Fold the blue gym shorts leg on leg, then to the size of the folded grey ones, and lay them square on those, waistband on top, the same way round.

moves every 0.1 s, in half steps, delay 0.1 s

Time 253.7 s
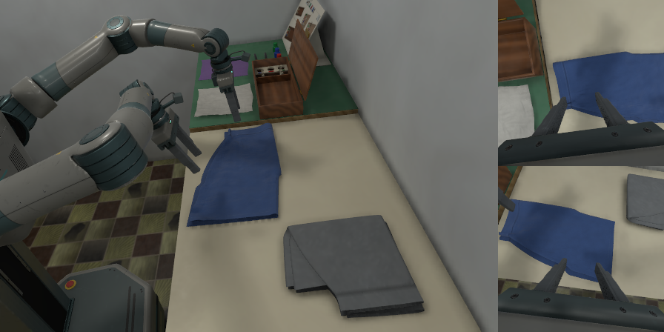C539 R441663456542591503505501400070e425586371 L470662521514599501505500400070e379590546

R492498490 L491498492 B504503500
R490498489 L490498489 B505503500
R489498488 L488496485 B505504500
R486498484 L486496484 B506505500
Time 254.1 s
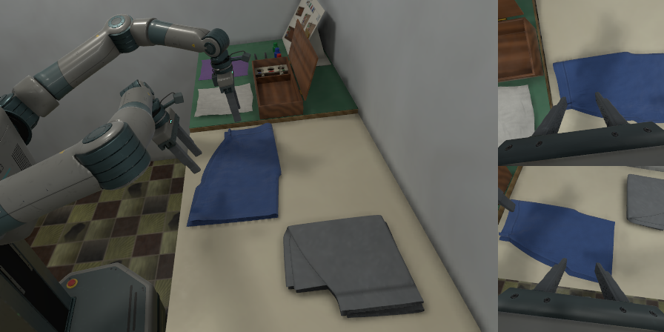C539 R442663457542591503505501400070e426586372 L471662521514599501505500400070e380590547

R484498480 L483498482 B507506500
R482498479 L483498482 B508506500
R482498479 L482498477 B509507500
R479498477 L480498476 B510507500
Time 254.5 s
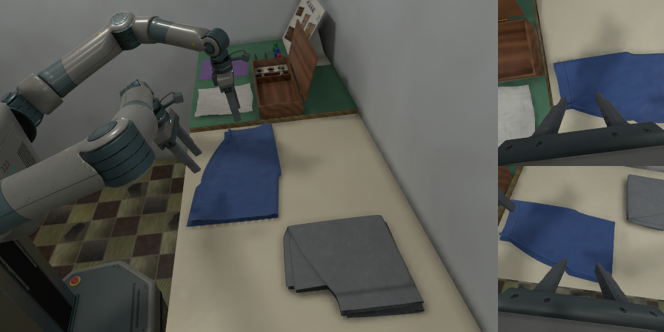C539 R442663457542591504505501400070e428586372 L471662521514599501505500400070e381589551

R478498474 L477498473 B510508500
R477500473 L477498473 B511508500
R475498472 L475496472 B511509500
R475498472e497492482 L476496471 B512509500
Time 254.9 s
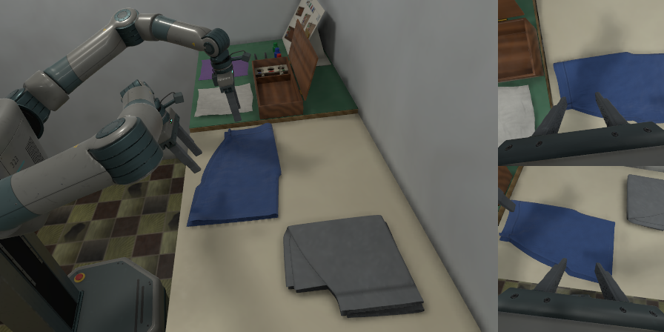C539 R442662457542591504505501400070e432585373 L471662521514599501505500400070e384588556

R474498470 L474498470 B513509500
R473498469 L473498469 B513509500
R473500469 L473500469 B513510500
R471498467 L470498469 B513510500
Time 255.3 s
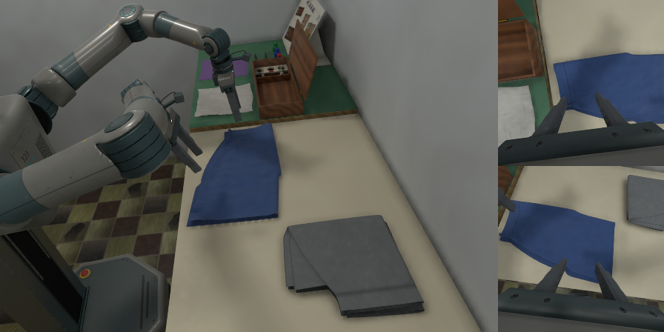C539 R442663457542591504505501400070e436583375 L471662521514599501505500400070e387586561

R471498467 L470496469 B514510500
R471498467 L469498466 B514511500
R470500465 L470498465 B514511500
R469500466 L471498467 B514510500
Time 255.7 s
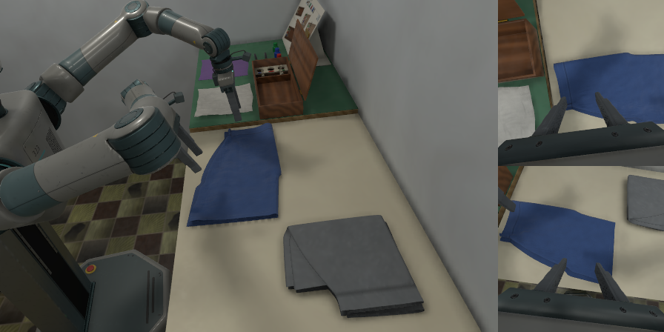C539 R442662457542591504506502400070e440583376 L471662521514599501505500400070e391585567

R469498466 L471496467 B514510500
R471498467 L472496466e500488493 B513510500
R473498469 L471498467 B513510500
R473498469 L471498470 B513510500
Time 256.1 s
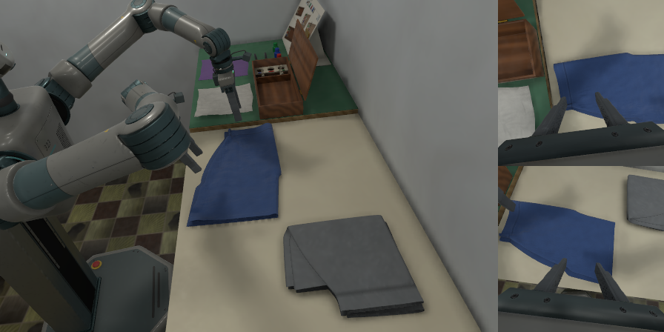C539 R442663457542591504505501400070e445582378 L471662521514599501505500400070e395583572

R474498470 L473498469 B512510500
R475498472 L473500471 B512509500
R475498472 L475498472 B511508500
R477498473 L477496473 B511508500
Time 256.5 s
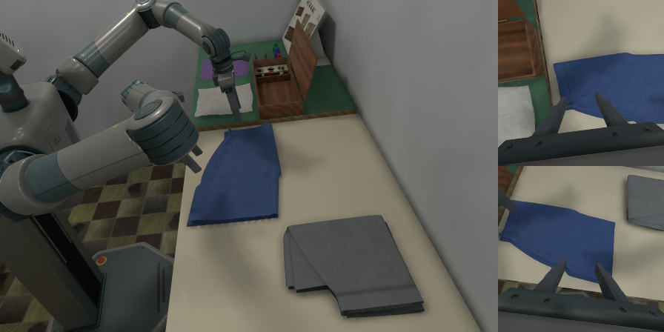C539 R442662457542591504505501400070e449581380 L471662521514599501505500400070e399581577

R478500474e495494485 L478498474 B510508500
R479498477 L477498476 B510507500
R479498480 L479498480 B509506500
R481498481 L482496479 B508506500
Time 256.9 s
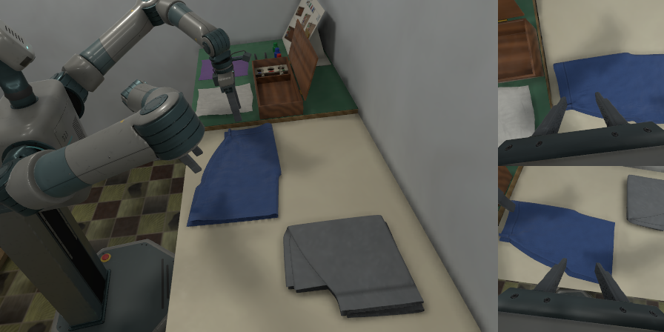C539 R442663457542591504505501400070e451580382 L471662521514599501505500400070e403580580

R483498482 L484498480 B507506500
R485498483 L486498484 B506505500
R488498485 L487498487 B505504500
R489500488 L489498488 B504503500
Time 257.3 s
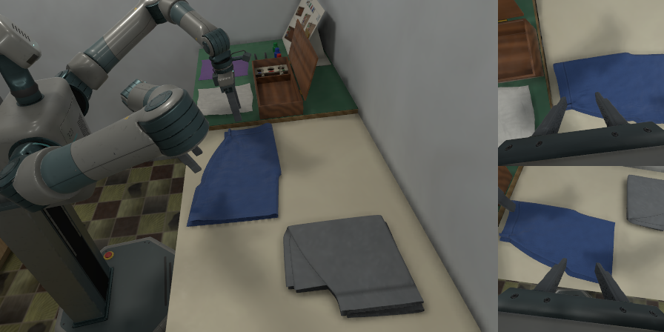C539 R442662457542591504505501400070e453579383 L471662521514599501505500400070e406579582

R492500490 L492498490 B503502500
R493500493 L494498494
L496498495 B501501500
hold
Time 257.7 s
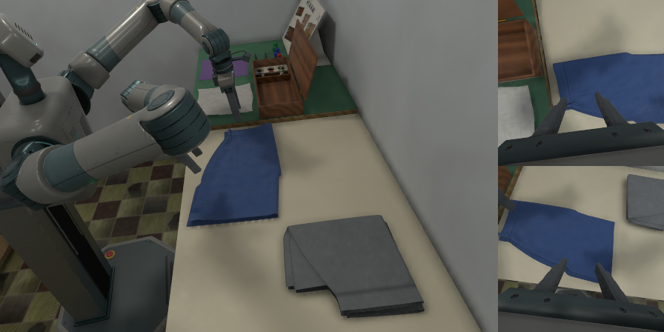C539 R442663456542591503505501400070e454579384 L471662521514599501505500400070e407579583

hold
R498498499
hold
hold
hold
